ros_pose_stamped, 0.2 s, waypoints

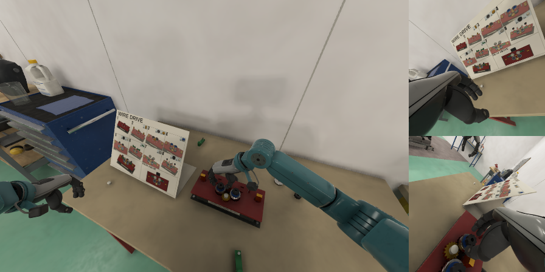R 456 -109 110, 0 0 -100, 53 85 0, 34, tips 15 22 124, 24 72 125, 6 71 125. L 407 371 165, 0 1 -100, -100 0 0, 33, tips 16 -23 125, 24 -70 126, 7 -70 126. Base. Camera 131 -9 601, 79 -9 -61, -11 -99 0
right_pose: {position: {x: 0.4559, y: -0.1091, z: 0.1103}, orientation: {x: -0.276, y: -0.961, z: -0.001, w: 0.003}}
right_gripper: {position: 0.0339}
right_thumb: {thumb_x: 0.0150, thumb_y: 0.0224, thumb_z: 0.1241}
right_index: {index_x: 0.0240, index_y: 0.0715, index_z: 0.1251}
right_middle: {middle_x: 0.0063, middle_y: 0.0712, middle_z: 0.1249}
left_pose: {position: {x: 0.4074, y: 0.3706, z: 0.1650}, orientation: {x: -0.708, y: 0.706, z: 0.003, w: 0.001}}
left_gripper: {position: 0.0326}
left_thumb: {thumb_x: 0.0155, thumb_y: -0.0228, thumb_z: 0.1249}
left_index: {index_x: 0.0240, index_y: -0.0704, index_z: 0.1256}
left_middle: {middle_x: 0.0067, middle_y: -0.0705, middle_z: 0.1257}
base: {forward: 0.0000, left: 0.0000, turn_left: 0.000}

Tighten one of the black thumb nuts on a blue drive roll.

right_pose: {position: {x: 0.4560, y: -0.1083, z: 0.1017}, orientation: {x: -0.274, y: -0.962, z: -0.001, w: 0.003}}
right_gripper: {position: 0.0328}
right_thumb: {thumb_x: 0.0150, thumb_y: 0.0243, thumb_z: 0.1241}
right_index: {index_x: 0.0240, index_y: 0.0696, index_z: 0.1251}
right_middle: {middle_x: 0.0063, middle_y: 0.0692, middle_z: 0.1248}
left_pose: {position: {x: 0.4083, y: 0.3706, z: 0.1647}, orientation: {x: -0.706, y: 0.708, z: 0.003, w: 0.002}}
left_gripper: {position: 0.0324}
left_thumb: {thumb_x: 0.0156, thumb_y: -0.0237, thumb_z: 0.1248}
left_index: {index_x: 0.0239, index_y: -0.0699, index_z: 0.1255}
base: {forward: 0.0004, left: 0.0007, turn_left: 0.000}
